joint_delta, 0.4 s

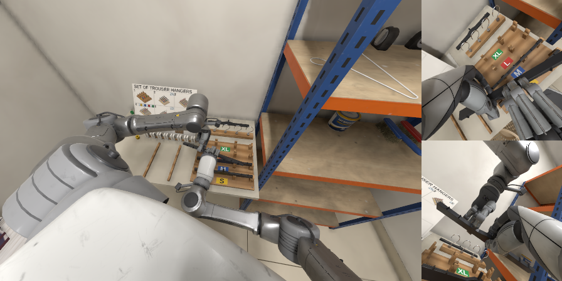R joints 38 -5 -99 84 -55 -95 100, 429 242 1039, 80 19 -56, 55 12 83, 4, tips 17 41 134, 23 61 135, 6 61 134, -12 60 132. L joints 21 61 -34 135 61 -100 76, 425 293 1034, -55 -14 -82, -80 -21 57, 6, tips 17 -37 122, 18 -69 123, 7 -48 68, -11 -47 60. Torso joints 900. Base. Head 33 51. Camera 118 45 1593, 53 34 -78, 55 -84 0

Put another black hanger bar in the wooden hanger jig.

R500500500500500499501496t501520492i501489496m500496498r501496498 L497501504498505507491501t500501500i500499500m500500500r500500500 B500500500
